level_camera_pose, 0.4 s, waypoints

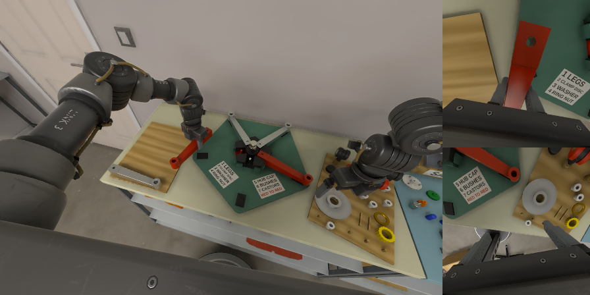R 363 508 220, 0 100 0, 99 0 10, 110. L -116 626 507, -1 100 -1, 80 0 -60, 34. Base. Head 9 52. Camera 712, 0 79 62, 100 0 0
R591627305500600500599500510110 L471656377499600499580500440034 B500500500 E500500

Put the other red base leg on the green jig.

L498653374499600500520500402022
